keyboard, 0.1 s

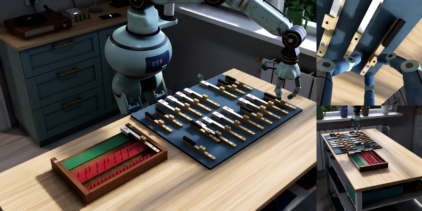R 504 772 1343, 0 100 0, 75 0 66, 34, tips 0 -25 147, 21 12 147, -22 13 147. Base. Camera 837, -1 52 85, 100 1 0

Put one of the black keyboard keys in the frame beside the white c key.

> f2 s1
